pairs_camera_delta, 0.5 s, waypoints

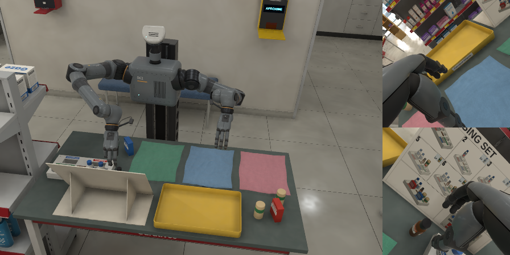R -367 149 1654, -5 83 55, -2 55 -84, 58, tips 17 9 124, 27 84 124, 6 84 125, -13 41 67. L 146 60 1751, -4 83 55, 19 -53 83, 96, tips 17 13 122, 29 -106 123, 6 -107 125, -18 -107 121. Base. Camera 1200, 4 -83 -55

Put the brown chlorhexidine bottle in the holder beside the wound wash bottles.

R: position x=+18 y=+29 z=+15 rotation rx=-0.4 ry=-0.3 rz=-0.5 grip=+1 thumb thumb_x=+0 thumb_y=+0 thumb_z=+0 index index_x=+0 index_y=+0 index_z=+0 middle middle_x=+0 middle_y=+1 middle_z=+0 ring ring_x=+0 ring_y=+0 ring_z=+0 | L: position x=+0 y=+0 z=+0 | base forward=+0 left=+0 turn_left=+0.0
